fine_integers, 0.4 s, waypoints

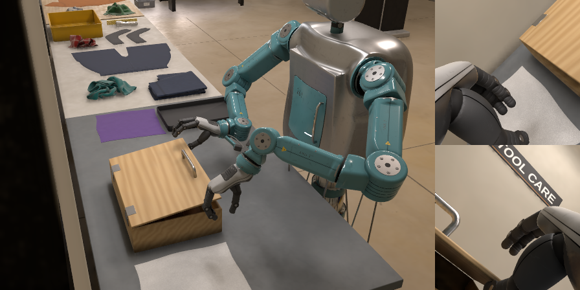R 507 -145 993, 88 -1 -47, 47 -1 88, 50, tips 15 15 124, 21 79 125, 5 80 125. L 520 275 1002, 0 0 -100, -100 2 0, 36, tips 15 -22 124, 21 -72 125, 4 -72 126. Base. Camera 874 1184 1736, -31 -82 -48, -94 35 0
50728,-14473,99291,15720,15431,9311,5000,1496,1461,12445,2060,7941,12532,455,7980,12486,52040,27519,100184,21988,-22399,-2,3558,1466,-2161,12439,2118,-7196,12526,391,-7244,12551,0,0,0

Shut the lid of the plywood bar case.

50626,-14477,98485,15740,15461,9288,4738,1508,1759,12400,2151,7899,12532,459,7984,12482,52034,27562,100281,21990,-22400,1,3494,1476,-2137,12441,2115,-7201,12523,389,-7157,12543,-35,43,1
